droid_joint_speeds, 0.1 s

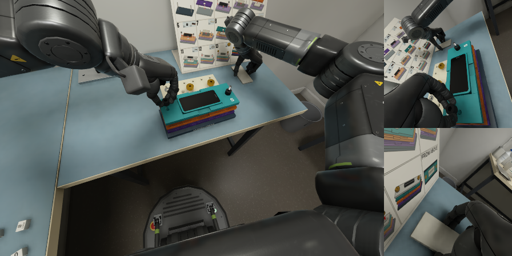R joints 108 39 -99 73 62 -102 115, 634 -367 14, 1 0 -100, 11 -99 0, 50, tips 15 12 124, 24 77 125, 6 77 125, -10 42 58, -22 41 53. L joints 117 34 -83 120 -93 66 -144, 425 -4 125, 0 0 -100, -56 83 0, 13, tips 14 -32 124, 24 -59 126, 6 -59 126, -10 -42 58, -22 -41 53. Torso joints 144. Base. Camera 180 -16 399, 47 -13 -87, -20 -98 5

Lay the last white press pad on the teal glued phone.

[0.00, 0.00, 0.00, 0.00, 0.00, 0.00, 0.00, 0.63, 0.000, 0.000, 0.000, 0.000, 0.000, 0.000, 0.000, 0.000, 0.000, 0.000, 0.000, 0.000, 0.000, 0.000, 0.000, 0.00, 0.00, 0.00, 0.00, 0.00, 0.00, 0.00, 1.00, 0.000, 0.000, 0.000, 0.000, 0.000, 0.000, 0.000, 0.000, 0.000, 0.000, 0.000, 0.000, 0.000, 0.000, 0.000, 0.000, 0.000, 0.000, 0.00]
